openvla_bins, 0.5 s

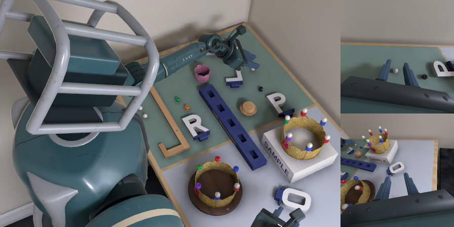R 292 257 1059, 49 -16 86, 80 48 -36, 36. L 296 -184 1511, 80 22 56, 19 79 -58, 33. Base. Camera 1145, -1 -60 -80

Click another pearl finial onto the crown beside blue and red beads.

128 128 128 128 128 128 84 128 140 143 128 128 128 78 128 128 128
